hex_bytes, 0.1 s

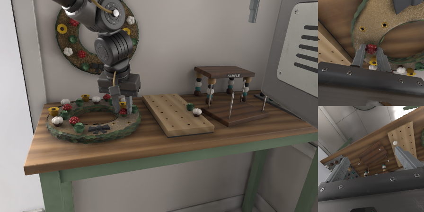R 289 -7 602, 0 100 0, -100 0 -8, 110. L -96 276 656, 6 94 34, -98 0 18, 27. Camera 328, 2 37 93, 100 -5 0

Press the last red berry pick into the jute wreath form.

8008008008008008000008027FD808800800800D4A
